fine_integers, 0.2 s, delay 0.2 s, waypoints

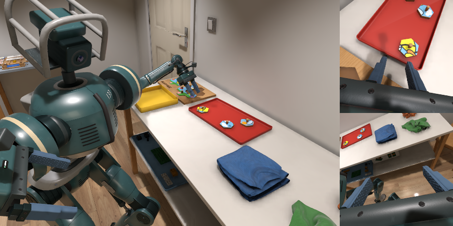R 302 -291 1080, 45 63 -63, 77 -63 -9, 110. L 209 668 839, 63 -17 -75, -27 -96 0, 42. Base. Camera 618 -479 1409, -39 77 -50, 90 44 -3
30205,-29133,107994,-22833,-10188,-10260,11000,20877,66755,83894,28317,-3849,10639,4162,0,0,0

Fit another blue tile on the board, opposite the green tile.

30213,-29124,107973,-22830,-10188,-10259,11000,29468,60811,83916,26960,-6234,10804,4162,-18,12,1
